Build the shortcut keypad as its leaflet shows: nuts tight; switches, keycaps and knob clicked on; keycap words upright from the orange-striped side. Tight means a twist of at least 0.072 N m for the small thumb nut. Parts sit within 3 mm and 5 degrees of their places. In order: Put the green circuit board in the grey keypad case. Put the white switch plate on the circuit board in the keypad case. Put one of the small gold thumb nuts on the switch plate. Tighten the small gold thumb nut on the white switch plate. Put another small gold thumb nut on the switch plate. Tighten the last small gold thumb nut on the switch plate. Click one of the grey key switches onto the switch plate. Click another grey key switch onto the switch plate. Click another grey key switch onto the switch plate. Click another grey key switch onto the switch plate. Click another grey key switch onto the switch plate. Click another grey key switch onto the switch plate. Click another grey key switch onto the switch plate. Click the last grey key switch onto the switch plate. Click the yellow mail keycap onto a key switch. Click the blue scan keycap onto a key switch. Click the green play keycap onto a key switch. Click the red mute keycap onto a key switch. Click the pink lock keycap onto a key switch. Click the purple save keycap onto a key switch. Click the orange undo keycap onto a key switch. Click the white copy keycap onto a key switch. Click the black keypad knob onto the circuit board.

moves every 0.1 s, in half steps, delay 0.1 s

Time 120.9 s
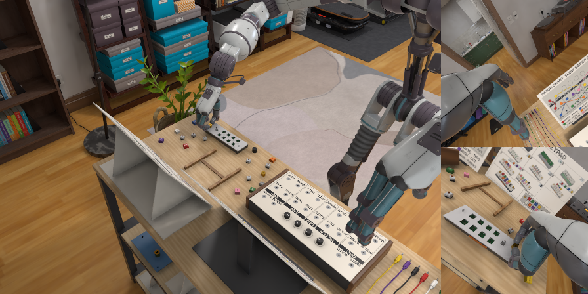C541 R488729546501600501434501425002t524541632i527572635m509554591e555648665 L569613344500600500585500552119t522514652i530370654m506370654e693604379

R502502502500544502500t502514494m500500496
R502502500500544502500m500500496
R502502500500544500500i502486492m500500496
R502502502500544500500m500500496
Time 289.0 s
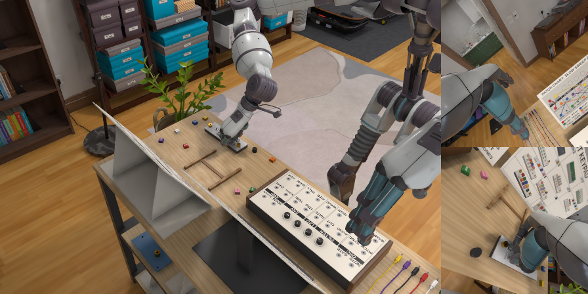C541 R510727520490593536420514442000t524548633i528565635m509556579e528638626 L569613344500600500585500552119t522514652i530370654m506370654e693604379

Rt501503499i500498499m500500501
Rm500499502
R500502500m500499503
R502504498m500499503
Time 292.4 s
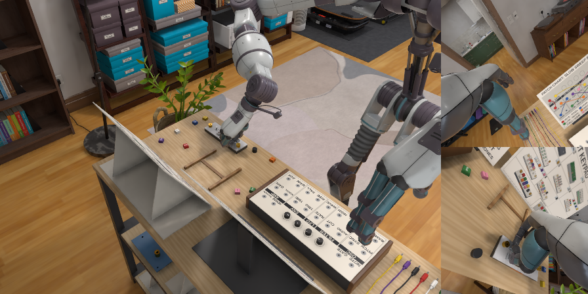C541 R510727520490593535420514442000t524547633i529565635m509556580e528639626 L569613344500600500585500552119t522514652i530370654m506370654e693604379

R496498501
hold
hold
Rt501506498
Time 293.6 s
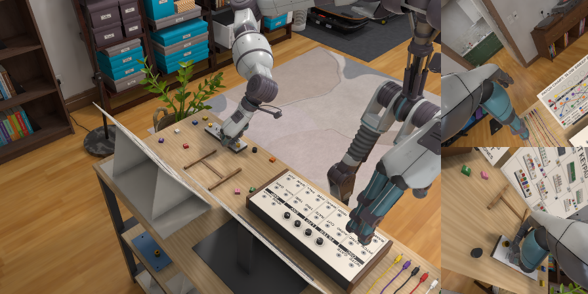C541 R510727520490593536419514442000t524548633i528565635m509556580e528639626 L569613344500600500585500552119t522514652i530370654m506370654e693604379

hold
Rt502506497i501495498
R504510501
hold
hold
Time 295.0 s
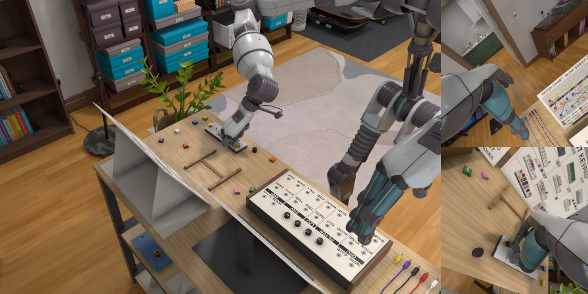C541 R511727520490593536419514442000t524548633i528565635m509556579e528639626 L569613344500600500585500552119t522514652i530370654m506370654e694604379

R498504502
R497506505e498494500
R497508507
R499510504
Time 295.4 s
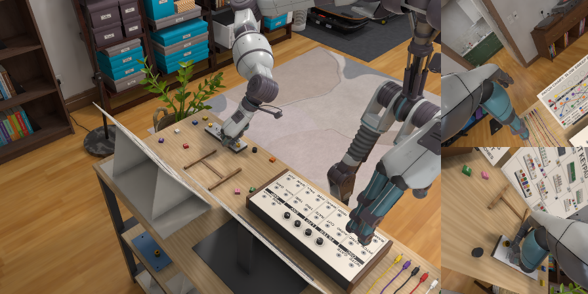C541 R510727520490593536419514442000t524548633i528565635m509556579e528638626 L569613344500600500585500552119t522514652i530370654m506370654e693604379

hold
hold
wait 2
R501504504
R501498504
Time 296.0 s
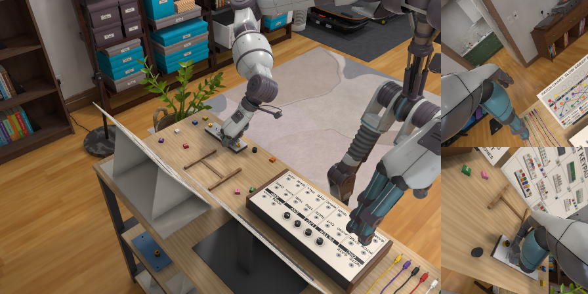C541 R510727520490593535420513442000t524548633i528565635m509556579e528638626 L569613344500600500585500552119t522514652i530370654m506370654e693604379

hold
hold
hold
hold
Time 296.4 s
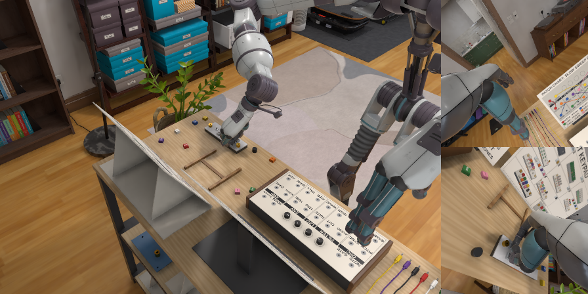C541 R510727520490593535420514442000t524548634i528565635m509556579e528638627 L569613344500600500585500552119t522514652i530370654m506370654e693604379

hold
hold
R500504498
R499504494
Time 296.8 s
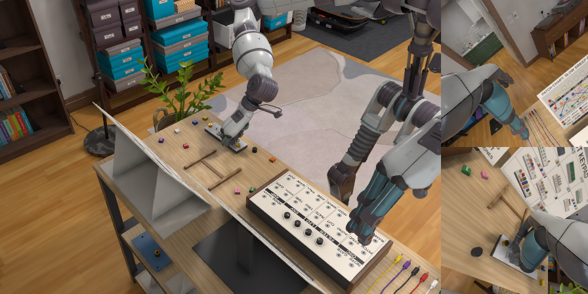C541 R510727521490593535419514442000t524548634i528565635m509556579e528638626 L569613344500600500585500552119t522514652i530370654m506370654e693604379

R499508494t501505498
R499510494i501496498
R499510496
Rt502507497i501496498
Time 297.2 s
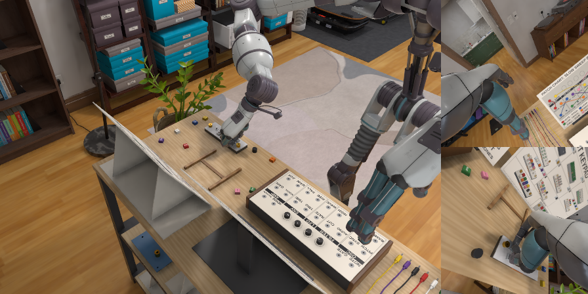C541 R510727520490593535419514442000t524547634i528565635m509556579e528639626 L569613344500600500585500552119t522514652i530370654m506370654e693604379

hold
hold
R500498500496502499500t502506498i500497499
R498486502489502498500t501502499i500499499
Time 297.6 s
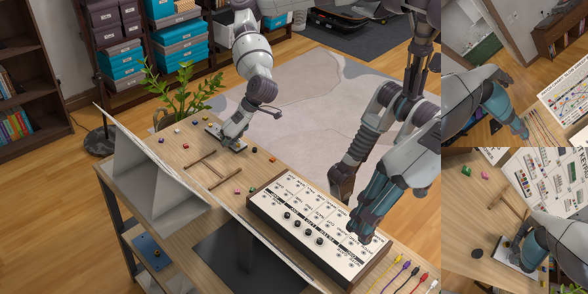C541 R510727520491593534419513442000t523548634i528565635m509556579e528638626 L569613344500600500585500552119t522514652i530370654m506370654e693604379

R496480511470502493500t500499500i500500499
R495478517453504488500i500501500
R496484525453504486500t499498500i500501500e540478599
R498490521461504489500t500496500i499506501m500499506
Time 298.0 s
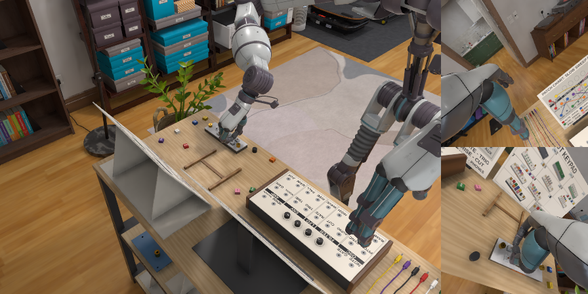C541 R510724521497599510418504442000t523547634i528566635m509556579e533636642 L569613344500600500585500552119t522514652i530370654m506370654e693604379

R496496511479502494500t501493499i499509500m500498509
R498502502i499509500m500499510
Rt500497499m499500507
Rm499500505
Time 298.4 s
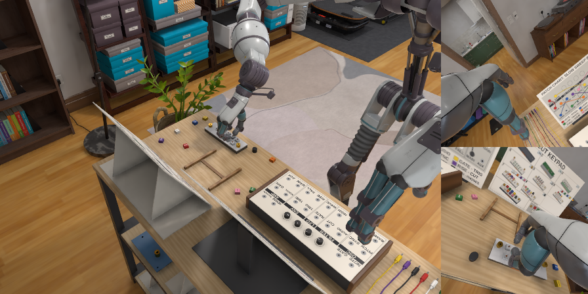C541 R510723522500600501418501443004t524540633i527574635m509554588e536634647 L569613344500600500585500552119t522514652i530370654m506370654e694604379

Rm500500504
hold
hold
hold
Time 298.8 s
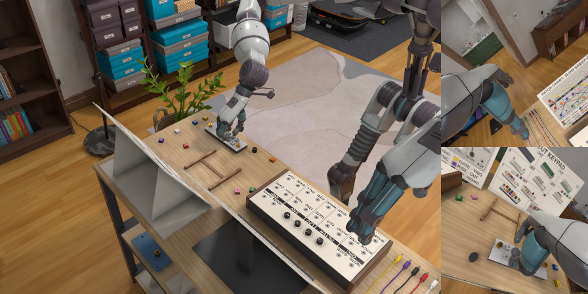C541 R510723522500600501418501443004t524540633i527576635m509554593e536634647 L569613344500600500585500552119t522514652i530370654m506370654e694604379

R496502491
R491502481
R488506478
R488512480
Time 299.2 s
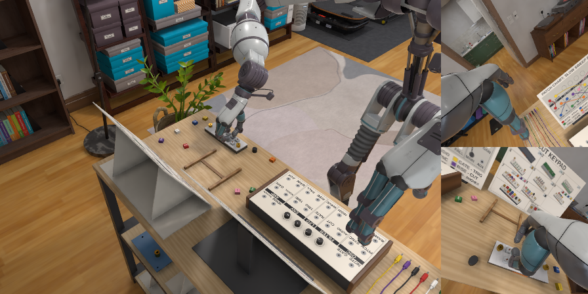C541 R508723519500600501418501443004t524540633i527576635m509554593e535635645 L569613344500600500585500552119t522514652i530370654m506370654e693604379

R494520489500502500500
R499526496
R502526500
R500522500
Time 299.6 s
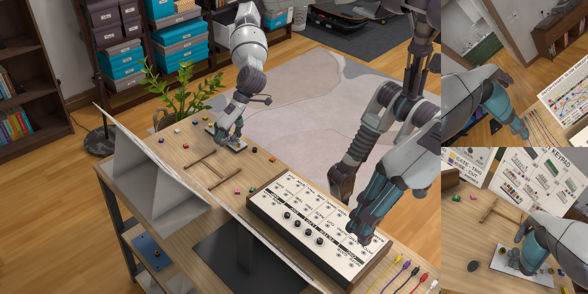C541 R507727518500600501417501444004t523541632i527576635m509554593e534637642 L569613344500600500585500552119t522514652i530370654m506370654e693604379

R500524502t501500502
R500528502
R498526500
Rt502498504
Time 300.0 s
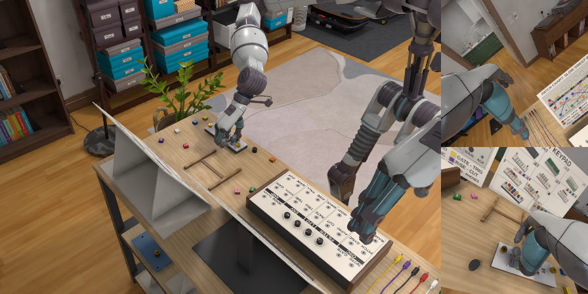C541 R508728518500600501418501443003t523542630i527576635m509554593e535639642 L569613344500600500585500552119t522514652i530370654m506370654e693604379

Rt503498505
hold
R496520503t503494507i499503500
R497506509t503493508e501494508
R498486523500506502500t503492508e506482521
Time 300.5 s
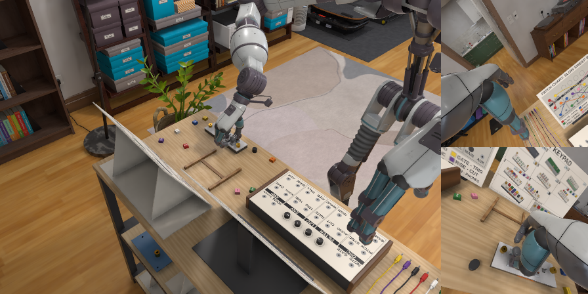C541 R508728518501600501418501443004t524542630i527577635m509554593e535638643 L569613344500600500585500552119t522514652i530370654m506370654e693604379

R501472561500526502500t502491507e518478545
R501462597498550502500t500492504e529476562
R495466611498570500500t499500498
R485478600500580500500t498503496
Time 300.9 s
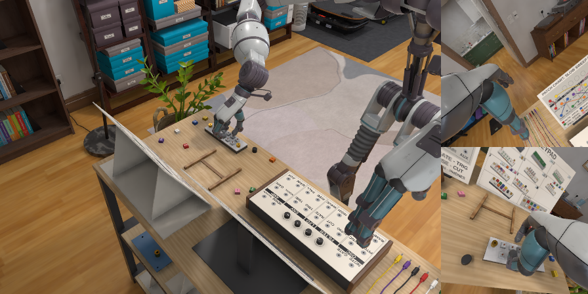C541 R507724529500600501409501458012t526534638i526579635m509554593e538634650 L568614343500600500585500552119t522514652i530370654m506370654e693604379

R475494588502584500500t498504496
R466504581504586499500e499510492
R457510579504586499500e493510485
R449514578504586499500e493514481
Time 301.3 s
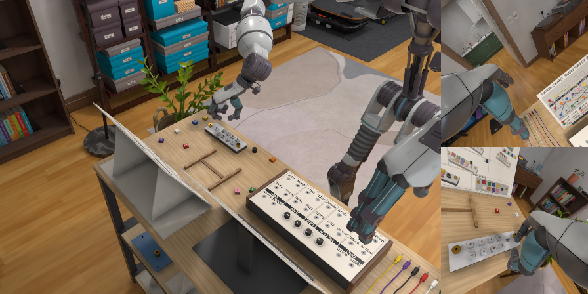C541 R503721548500600499401501515010t524537634i526579635m509554593e541635655 L569613344500600500585500552119t522514652i530370654m506370654e694604379

R443522577504576499500e493518481
R439526570504564499500e495514485
R451524554504540499500e496508491
R463516533
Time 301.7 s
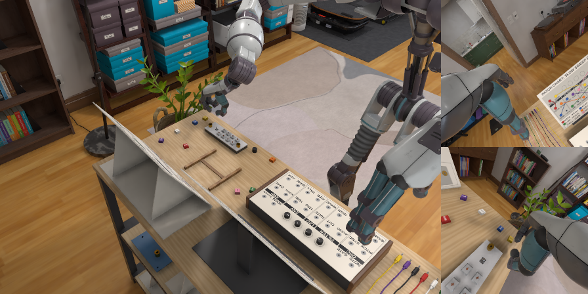C541 R491725565501600500425501566009t524537634i526579635m509554593e540637652 L569613344500600500585500552119t522514652i530370654m506370654e694604379

R483510517
hold
R500498500500500502500
hold
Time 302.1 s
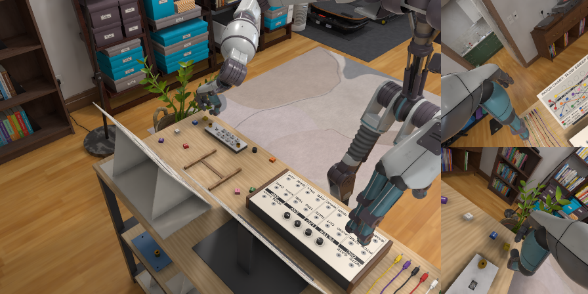C541 R487726568501600501427500568009t524537634i526579635m509554593e540637652 L569613344500600500585500552119t522514652i530370654m506370654e694604379

hold
hold
R491512497
R485522495
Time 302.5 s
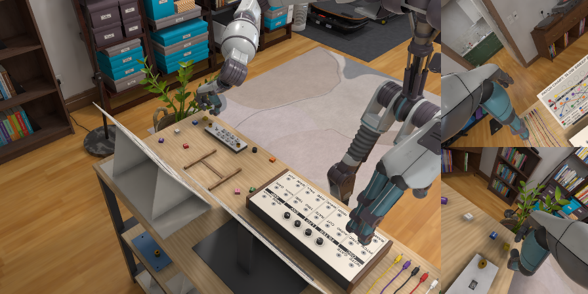C541 R487727568500600501427500568009t524537634i526579635m509554593e540637652 L569613344500600500585500552119t522514652i530370654m506370654e693604379

R485528495
R489526494
R493524495
R498518498
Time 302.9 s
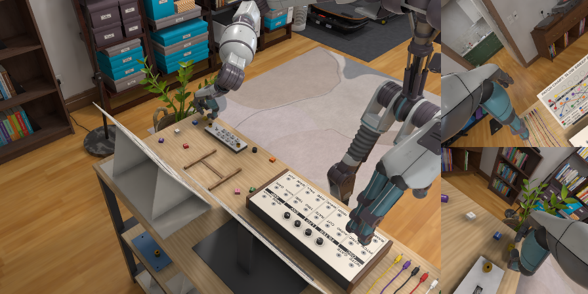C541 R485732567500600501427500568009t524537634i526579635m509554593e539640649 L569613344500600500585500552119t522514652i530370654m506370654e694604379

hold
hold
hold
Rt500502499i500497500
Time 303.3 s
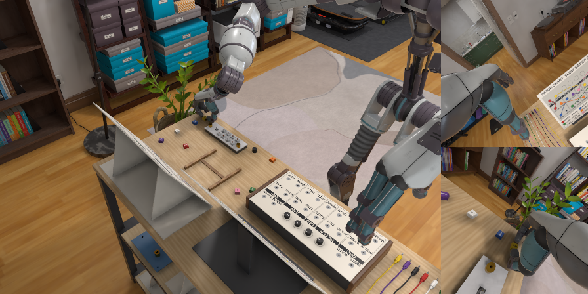C541 R484733567500600501427500568009t524537634i526579635m509554593e539641649 L569613344500600500585500552119t522514652i530370654m506370654e694604379

Rt500503500i501496501
Rt500503500i501496501
Rt500503500i501495500
Rt500503500i500495500
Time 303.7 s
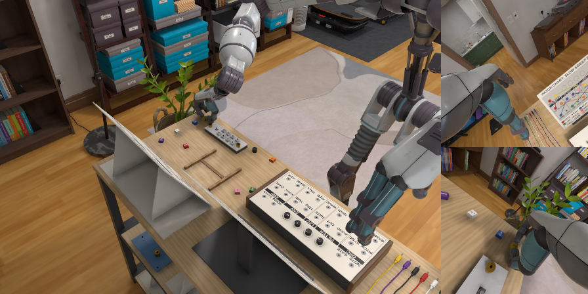C541 R484733567500600501427500568005t524540634i527575636m509554593e539641649 L569613344500600500585500552119t522514652i530370654m506370654e694604379

Rt500504500i500494500
Rt500501499i500498499
Rt501504497i501496497m500500497
Rt501506496i502494495m500499496
